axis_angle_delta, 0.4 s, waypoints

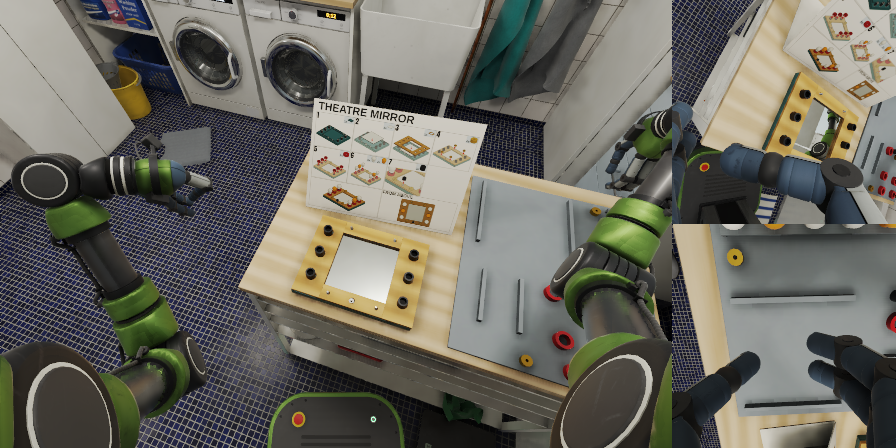R 604 -638 213, -5 -1 -100, -97 25 4, 34, tips 0 -26 145, 12 25 147, -12 25 147. L 496 238 285, 36 -46 -81, 5 -86 51, 30, tips 0 -27 116, 12 -74 147, -12 -73 147. Base. Head 0 57. Camera 104 -1 792, 54 0 -84, 0 -100 0

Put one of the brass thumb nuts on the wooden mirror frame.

right position: 3.7 -10.0 1.9; rotation: 0.03 -0.06 -1.00 18.3; gripper: 3.5; thumb: 0.0 -0.1 0.0; index: 0.0 0.1 0.0; middle: 0.0 0.0 0.0
left position: 0.0 0.0 0.0; thumb: 0.0 0.0 0.0; index: 0.0 0.0 0.0; middle: 0.0 0.0 0.0
base: 0.0 0.0 0.0
